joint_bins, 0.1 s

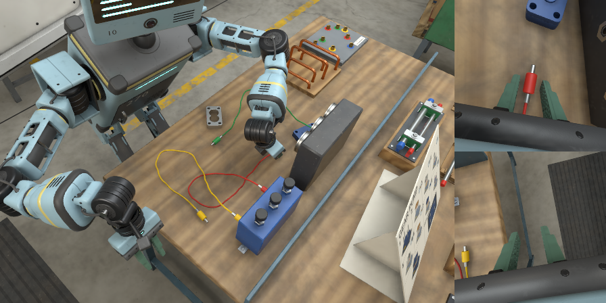R joints 115 59 -64 96 76 -89 29, 608 -374 125, 42 3 -91, 7 -100 0, 34. L joints 134 18 -113 86 85 -99 145, 572 185 15, 9 52 -85, 98 -18 0, 33. Torso joints 337. Base. Camera 899 -490 928, -38 48 -79, 72 69 6

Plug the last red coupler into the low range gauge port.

128 128 128 128 128 128 128 79 128 128 128 128 128 128 128 0 128 128 128 128
